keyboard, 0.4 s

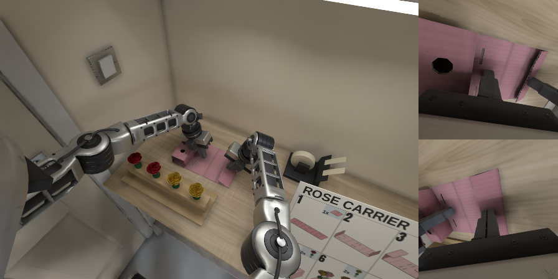R 96 628 394, -31 93 21, 83 37 -42, 1. L -8 639 455, 30 95 -10, 85 -31 -43, 0. Camera 655, 2 77 64, 100 -2 0

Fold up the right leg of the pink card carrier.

R> d22 r6 s11 k5 l10 x1 L> r1
